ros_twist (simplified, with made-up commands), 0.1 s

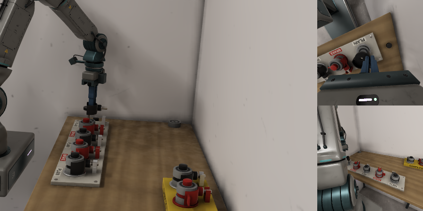R 350 345 97, 0 1 -100, 26 96 1, 4. Camera 534 -1403 543, 4 97 -24, 100 -2 8

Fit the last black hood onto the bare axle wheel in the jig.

twist: {linear: {x: -0.003, y: -0.001, z: -0.053}, angular: {x: 0.00, y: 0.00, z: 0.00}}
gripper: {position: 0.000}
